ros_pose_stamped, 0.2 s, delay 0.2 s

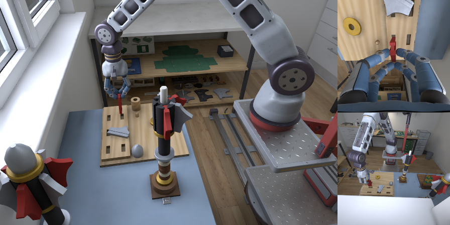R 856 -213 129, -1 1 -100, 100 1 -1, 11, tips 18 -14 147, 18 12 147, -18 8 147, -18 -6 147. Base. Camera 790 617 686, -13 -77 -63, -99 16 1
pose: {position: {x: 0.8564, y: -0.2127, z: 0.1291}, orientation: {x: -0.704, y: -0.710, z: 0.000, w: 0.005}}
gripper: {position: 0.0107}
thumb: {thumb_x: 0.0184, thumb_y: -0.0142, thumb_z: 0.1466}
index: {index_x: 0.0184, index_y: 0.0125, index_z: 0.1466}
middle: {middle_x: -0.0184, middle_y: 0.0080, middle_z: 0.1470}
ring: {ring_x: -0.0184, ring_y: -0.0057, ring_z: 0.1472}
base: {forward: 0.0000, left: 0.0000, turn_left: 0.000}

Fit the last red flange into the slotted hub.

pose: {position: {x: 0.8559, y: -0.2126, z: 0.1336}, orientation: {x: -0.704, y: -0.710, z: 0.000, w: 0.005}}
gripper: {position: 0.0000}
thumb: {thumb_x: 0.0184, thumb_y: -0.0004, thumb_z: 0.1411}
index: {index_x: 0.0184, index_y: -0.0073, index_z: 0.1381}
middle: {middle_x: -0.0184, middle_y: -0.0099, middle_z: 0.1374}
ring: {ring_x: -0.0184, ring_y: 0.0142, ring_z: 0.1367}
base: {forward: 0.0000, left: 0.0002, turn_left: 0.000}
